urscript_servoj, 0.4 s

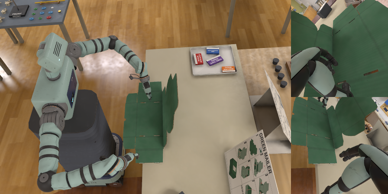R joints 12 90 -2 105 133 -76 -10, 425 -395 204, -10 2 -100, 68 73 -6, 81, tips 13 -10 103, 18 89 104, 3 89 105. L joints 56 52 -57 98 95 -58 -4, 502 118 60, 1 0 -100, -38 92 -1, 28, tips 13 -11 91, 13 -67 91, 5 -36 62. Torso joints 239. Base. Camera 660 -950 1519, -10 59 -80, 99 2 -11
servoj([0.2119, 1.5755, -0.0349, 1.8266, 2.3216, -1.3278, -0.1724]) # right
rq_move(0) # right
set_thumb([0.013, -0.010, 0.103]) # right
set_index([0.018, 0.089, 0.104]) # right
set_middle([0.003, 0.089, 0.105]) # right
servoj([0.9768, 0.9124, -0.9971, 1.7035, 1.6601, -1.0110, -0.0679]) # left
rq_move(166) # left
set_thumb([0.013, -0.011, 0.091]) # left
set_index([0.013, -0.067, 0.091]) # left
set_middle([0.005, -0.036, 0.062]) # left
set_torso([0.239])
set_base([0.000, 0.000, 0.0000])

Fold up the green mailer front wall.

servoj([0.5498, 1.3643, -0.3352, 1.8991, 2.1156, -1.3573, -0.0523]) # right
set_thumb([0.013, -0.010, 0.104]) # right
servoj([0.8273, 0.9834, -0.9497, 1.8853, 1.4625, -0.8512, 0.0389]) # left
rq_move(165) # left
set_middle([0.005, -0.037, 0.063]) # left
set_base([0.000, 0.000, -0.0003])
